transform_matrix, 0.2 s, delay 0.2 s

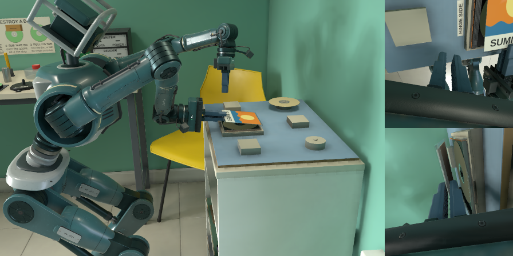R 510 -7 58, 99 -1 -11, -11 0 -99, 5. L 535 140 109, -7 -21 -98, -28 -93 22, 10. Base. Camera 371 -1278 537, 2 93 -38, 100 -4 -4
right matrix: -0.007 -0.110 0.994 0.510 -1.000 -0.002 -0.007 -0.007 0.003 -0.994 -0.110 0.058; gripper: 0.005
left matrix: 0.957 -0.282 -0.074 0.535 -0.291 -0.934 -0.207 0.140 -0.011 0.219 -0.976 0.109; gripper: 0.010
base: 0.000 0.000 0.000

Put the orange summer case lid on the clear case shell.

right matrix: -0.014 -0.102 0.995 0.511 -1.000 -0.003 -0.014 -0.007 0.004 -0.995 -0.102 0.045; gripper: 0.006
